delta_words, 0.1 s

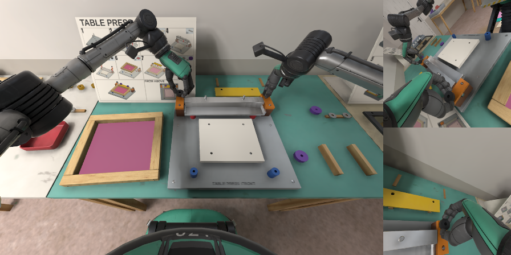R 286 352 411, -2 100 -1, 46 2 89, 21, tips 14 29 124, 24 65 125, 7 65 125, -10 42 56, -22 42 51. L -45 354 413, -1 100 -1, -93 -1 37, 21, tips 15 -29 124, 25 -66 126, 6 -65 125, -10 -43 56, -22 -42 51. Base. Head 0 46. Camera 442, 0 82 58, 100 0 0

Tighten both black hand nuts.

R left 2 up 1 tipnear 1 cw 25 close 15t505519494i499490497m499490496r500501499l501499500 L up 1 cw 25 close 15t502480494i498511497m499509497r500499500l500500500 B500500500
